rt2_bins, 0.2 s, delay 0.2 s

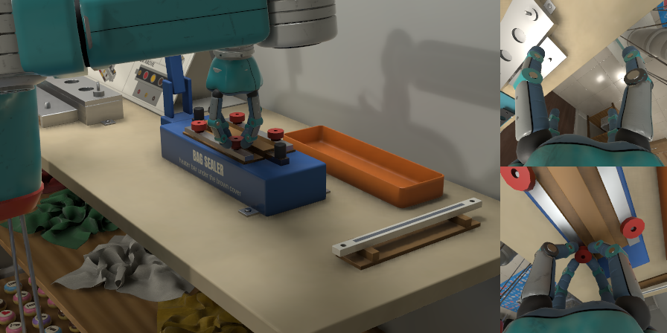R 455 -144 92, 0 0 -100, 12 -99 0, 24, tips 0 -20 123, 18 0 124, 0 18 124, -19 0 123. L 340 336 191, 0 0 -100, 0 -100 0, 126, tips 0 73 123, 73 0 123, 0 -73 123, -73 0 123. Camera -275 -1090 495, 58 73 -35, 78 -63 -2

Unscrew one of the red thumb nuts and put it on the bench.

0 128 128 128 128 128 214 243 128 130 127 123 128 125 128 124 126 133 128 125 128 128 128 128 128 128 0 128 128 128 128 128 128 128 128 128 128 128 128
